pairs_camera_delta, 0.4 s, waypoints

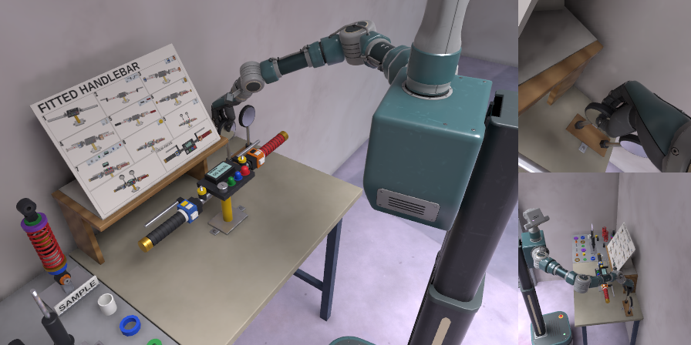R -113 -151 1413, 3 78 62, -87 -28 40, 10, tips 16 35 124, 20 62 125, 4 59 125, -12 56 122, -28 58 110. Base. Camera 924, -3 -78 -62

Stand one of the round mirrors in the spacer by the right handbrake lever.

position x=+6 y=-39 z=-52 rotation rx=+0.4 ry=-3.0 rz=-1.9 grip=-10 thumb thumb_x=+1 thumb_y=+25 thumb_z=-10 index index_x=-1 index_y=-15 index_z=-5 middle middle_x=+0 middle_y=-7 middle_z=-3 ring ring_x=+1 ring_y=-4 ring_z=-2 little little_x=+0 little_y=+0 little_z=+0 | base forward=+0 left=+0 turn_left=+0.0
